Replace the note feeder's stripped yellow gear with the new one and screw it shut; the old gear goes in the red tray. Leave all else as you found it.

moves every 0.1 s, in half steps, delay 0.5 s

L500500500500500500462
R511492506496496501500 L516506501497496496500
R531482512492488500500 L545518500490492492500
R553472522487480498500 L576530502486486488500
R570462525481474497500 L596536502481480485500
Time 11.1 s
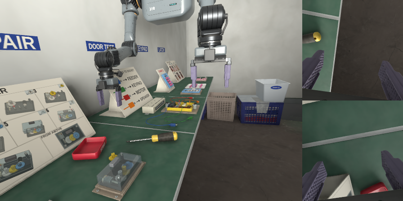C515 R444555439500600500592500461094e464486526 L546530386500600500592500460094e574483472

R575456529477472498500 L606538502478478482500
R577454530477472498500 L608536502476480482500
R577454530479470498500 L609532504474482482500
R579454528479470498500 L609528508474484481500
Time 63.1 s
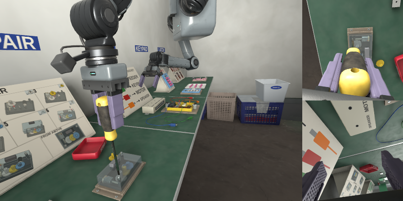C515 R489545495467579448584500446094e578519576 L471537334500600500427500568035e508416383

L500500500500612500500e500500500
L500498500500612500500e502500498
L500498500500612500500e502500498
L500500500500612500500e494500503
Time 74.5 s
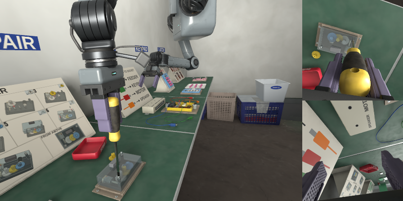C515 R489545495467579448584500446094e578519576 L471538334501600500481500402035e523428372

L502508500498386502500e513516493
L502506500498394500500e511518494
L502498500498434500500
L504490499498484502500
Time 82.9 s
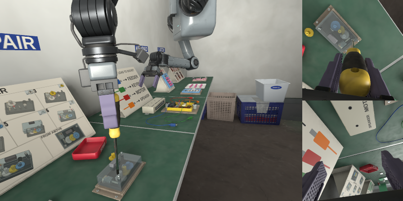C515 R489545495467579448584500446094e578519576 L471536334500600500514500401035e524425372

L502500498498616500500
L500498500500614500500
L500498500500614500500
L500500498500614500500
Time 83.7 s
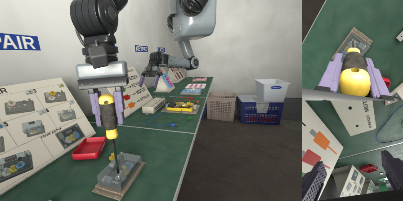C515 R489545495467579448584500446094e578519576 L471536333500600500400500507035e514417379

L498498498500614500500e498502500
L500500500500608500500e498502500
L500500500500566500500
L500500500500522500500
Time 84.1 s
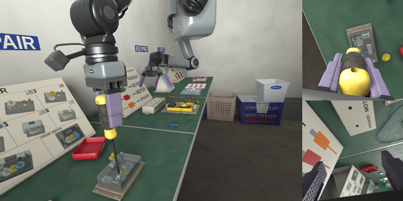C515 R489545496467579448584500446094e578519576 L472536333500600500443500582035e508415383

hold
hold
L498500500
L496504501
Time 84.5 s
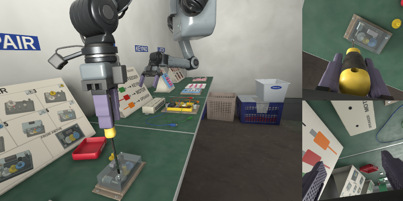C515 R489545496467579448584500446094e578519576 L471536333500600500520500598035e507415384

L496512501
L500516500500492500500
L500512500500454500500
L502508500500412500500
L504508499498392502500
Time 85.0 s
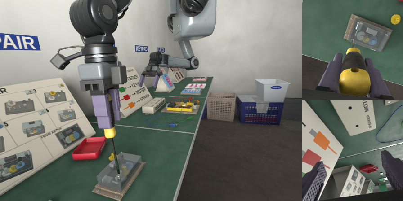C515 R489545495467579448584500446094e578519576 L471536333500600500524500597035e507415384

L504508501498388502500
L504508501498388502500
L503508504500386502500
L503508504500386502500
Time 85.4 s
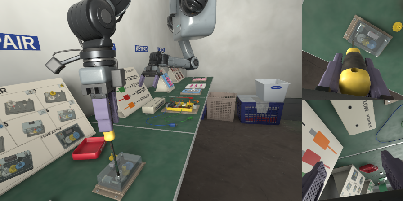C515 R488545495467579448584500446094e578519576 L470538333501600500500500600035e507417383

L503508504500388502500
L503508504500388502500
L501508504500388502500
L501508504500388502500
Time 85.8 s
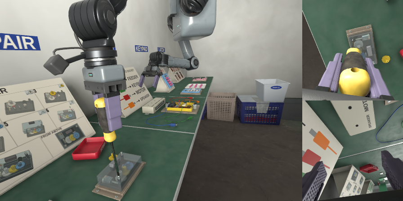C515 R489545495467579448584500446094e578519576 L471538333500600500425501566035e514419378

L498508502500388502500
L498508502501388504500
L498508502501388504500e515518491
L498508502501388504500e507506497
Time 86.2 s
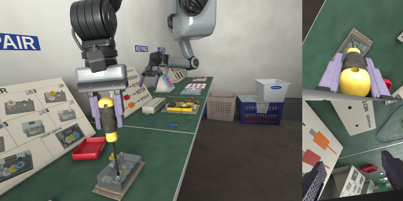C515 R489545495467579448584500446094e578519576 L471538333501600499401501487035e519423375

L498508500499396504500e506504497
L498508500498434502500e506504497
hold
hold
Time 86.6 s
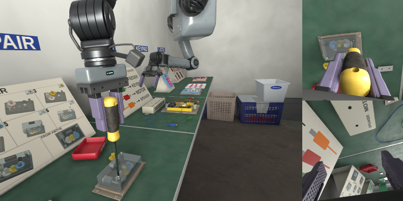C515 R489545495467579448584500446094e578519576 L471538333502600500444501417035e522427373

hold
L502486502497500507500
L507468503498500511500
L514466512501500514500
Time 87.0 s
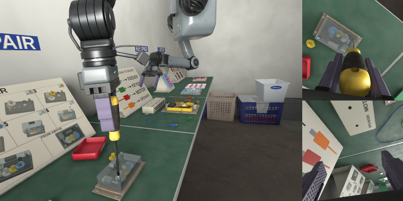C515 R489545495467579448584500446094e578519576 L471538333502600501502501400035e522428372

L522476520501500516500e608538469
L520486529501500518500e619590473
L519494533501500516500e606628488
L513498536501502514500e581636507
